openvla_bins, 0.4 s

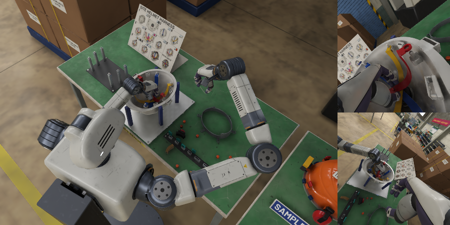R 147 -107 1171, 0 56 83, -57 -68 46, 32, tips 15 23 124, 23 70 125, 7 71 125, -10 40 66, -21 39 59. L -90 -89 1570, 6 53 85, -65 67 -37, 17, tips 15 -30 124, 24 -61 126, 6 -63 125, -10 -40 63, -21 -39 57. Base. Camera 2113, 0 -56 -83

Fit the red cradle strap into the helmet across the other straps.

128 128 128 128 128 128 86 128 128 128 128 128 128 128 128 128 128 128 128 128 128 128 129 131 132 130 128 128 6 128 128 128 128 128 128 128 128 128 128 128 128 128 128 128 128 128 128
